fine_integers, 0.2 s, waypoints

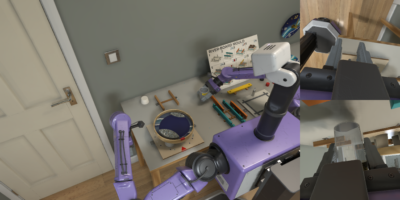R 598 -107 890, 12 76 -64, -99 14 -1, 58. L 330 470 1006, 0 0 -100, 100 -2 0, 35. Base. Camera -248 507 1842, 70 -21 -69, -37 -92 -10
59759,-10654,88984,-15586,17915,7217,5753,33049,47040,100566,-22449,-21941,-34,3458,0,0,0

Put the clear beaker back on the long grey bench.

59758,-10640,89005,-15591,17919,7214,5504,33056,47052,100559,-22449,-21940,-31,3458,17,0,4
